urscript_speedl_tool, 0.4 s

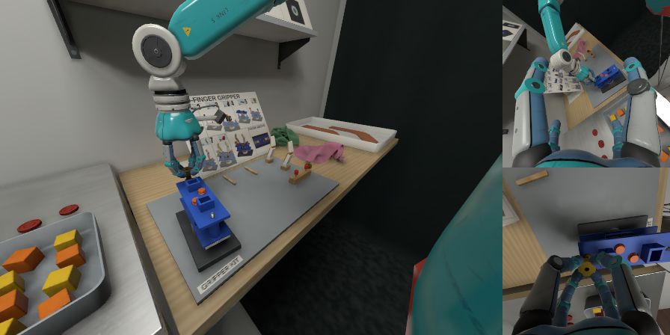R -144 179 330, 0 100 0, -30 0 -95, 17, tips 0 -14 123, 16 0 123, 0 16 123, -15 0 122. L -298 -84 101, 66 46 60, 67 0 -74, 126, tips 0 73 123, 73 0 123, 0 -73 123, -73 0 123. Base. Head -42 28. Camera 1182, 0 47 88, 100 0 0

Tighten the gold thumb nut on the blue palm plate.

speedl(in_tool([0.000, 0.002, -0.001, 0.00, 0.00, 1.68]), a=5) # right
rq_move(251) # right
set_thumb([0.000, 0.000, 0.000]) # right
set_index([0.000, 0.000, 0.000]) # right
set_middle([0.000, 0.000, 0.000]) # right
set_ring([0.000, 0.000, 0.000]) # right
speedl(in_tool([0.000, 0.000, 0.000, 0.00, 0.00, 0.00]), a=5) # left
rq_move(0) # left
set_thumb([0.000, 0.000, 0.000]) # left
set_index([0.000, 0.000, 0.000]) # left
set_middle([0.000, 0.000, 0.000]) # left
set_ring([0.000, 0.000, 0.000]) # left
set_base([0.000, 0.000, 0.000])
set_head([0.00, 0.00])
